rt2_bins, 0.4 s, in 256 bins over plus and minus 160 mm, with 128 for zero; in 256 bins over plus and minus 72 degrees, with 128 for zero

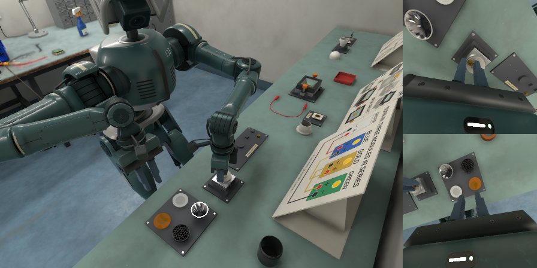R 353 -271 158, 33 -4 -94, -13 -99 -1, 24. L 451 -85 74, 0 0 -100, -45 89 0, 18. Base. Camera 714 -489 671, -48 58 -66, 79 62 -3

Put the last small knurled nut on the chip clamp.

0 128 128 128 128 128 128 199 128 128 130 128 128 203 213 128 128 128
